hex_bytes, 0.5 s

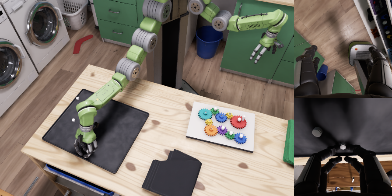R -347 1122 566, -18 92 -35, 89 0 -45, 13, tips 18 -14 146, 18 15 146, -18 11 145, -18 -10 145. L 654 1051 1149, 0 100 0, -85 0 -52, 126, tips 18 74 147, 18 -74 147, -18 -74 147, -18 74 147. Base. Camera 1148, -3 78 62, 100 4 0

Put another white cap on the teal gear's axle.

7AE805755800800800FFF8008008008008008008008008008008008008018047FF800800800000800800800800800800800800800800800800800800800
